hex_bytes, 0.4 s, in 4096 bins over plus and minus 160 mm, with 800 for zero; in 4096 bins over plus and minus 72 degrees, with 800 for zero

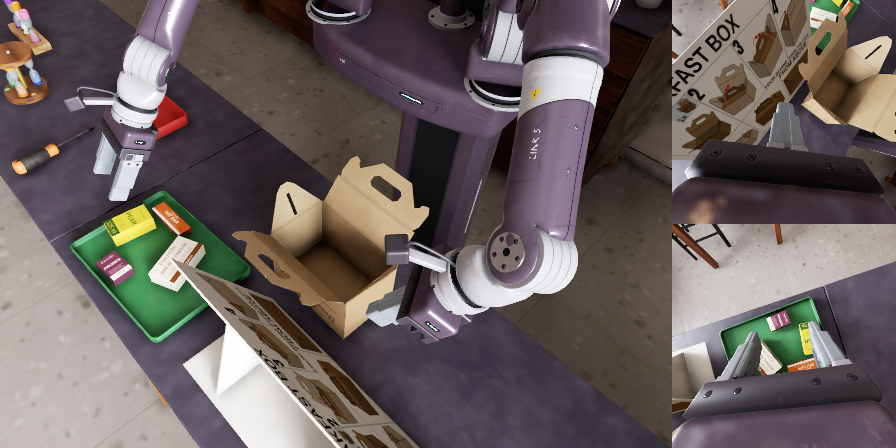R -375 647 646, -44 84 -31, -57 0 82, 67. L 65 574 345, -55 81 21, 34 -1 94, 0. Base. Camera 1624, 1 76 65, 100 -2 0

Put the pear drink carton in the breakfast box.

5BCA4CA7780D6E17EA498803801802800800800FFB800800800
